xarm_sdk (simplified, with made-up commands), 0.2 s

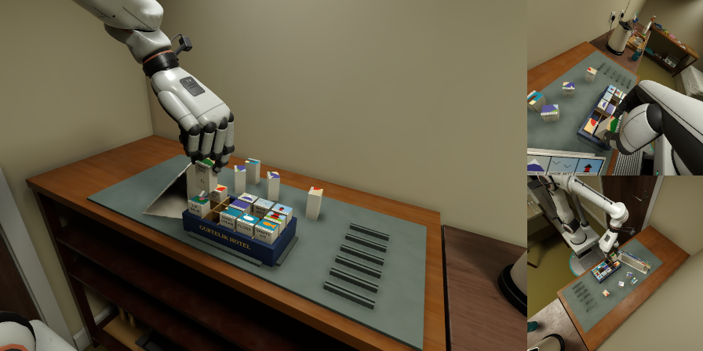R 521 87 174, 11 12 -99, 3 -99 -12, 19, tips 21 39 176, 21 93 178, 10 64 89, -14 60 79, -31 60 72. Base. Camera 80 -277 436, 79 40 -46, 47 -88 5
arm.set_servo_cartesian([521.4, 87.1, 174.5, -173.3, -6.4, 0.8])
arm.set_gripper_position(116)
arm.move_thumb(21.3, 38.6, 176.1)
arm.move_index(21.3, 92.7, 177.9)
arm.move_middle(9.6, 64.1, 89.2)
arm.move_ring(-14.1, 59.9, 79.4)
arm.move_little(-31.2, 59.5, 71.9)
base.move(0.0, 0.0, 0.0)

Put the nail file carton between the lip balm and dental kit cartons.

arm.set_servo_cartesian([520.8, 84.9, 170.3, -174.1, -6.3, 0.4])
arm.set_gripper_position(22)
arm.move_thumb(21.5, 48.1, 174.2)
arm.move_index(22.6, 84.4, 175.4)
arm.move_middle(9.5, 64.1, 89.1)
arm.move_ring(-14.3, 60.2, 79.3)
arm.move_little(-30.7, 59.5, 71.7)
base.move(0.0, -0.1, 0.0)
